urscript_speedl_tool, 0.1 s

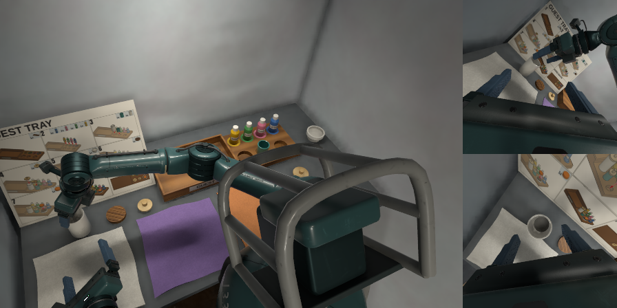R -374 777 457, -31 95 5, 18 1 98, 84. L -284 743 294, -52 23 82, 64 -53 55, 110. Base. Camera 903, 6 74 67, 100 -8 0

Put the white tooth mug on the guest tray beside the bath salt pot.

speedl(in_tool([0.011, -0.002, 0.024, 0.01, 0.00, -0.05]), a=5) # right
rq_move(60) # right
speedl(in_tool([0.000, 0.000, 0.000, 0.00, 0.00, 0.00]), a=5) # left
rq_move(0) # left
set_base([0.000, 0.000, 0.00])
